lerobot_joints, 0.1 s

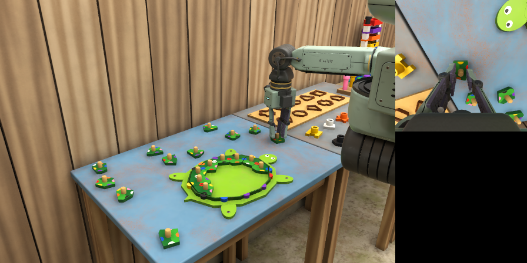R joints 83 99 -91 101 -81 87 38, 659 -273 33, 0 0 -100, 35 94 0, 23. Torso joints 572. Base. Camera 28 551 497, 72 -56 -41, -63 -78 -3
{"j1.pos": 82.9, "j2.pos": 99.5, "j3.pos": -90.9, "j4.pos": 100.6, "j5.pos": -80.7, "j6.pos": 87.3, "j7.pos": 37.9, "grip.pos": 19, "t1.pos": 572.5, "forward.pos": 0.0, "left.pos": 0.0, "turn_left.pos": 0.0}

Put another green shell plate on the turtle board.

{"j1.pos": 82.9, "j2.pos": 99.5, "j3.pos": -90.9, "j4.pos": 100.6, "j5.pos": -80.7, "j6.pos": 87.3, "j7.pos": 37.9, "grip.pos": 6, "t1.pos": 572.5, "forward.pos": -0.2, "left.pos": -0.1, "turn_left.pos": 0.0}
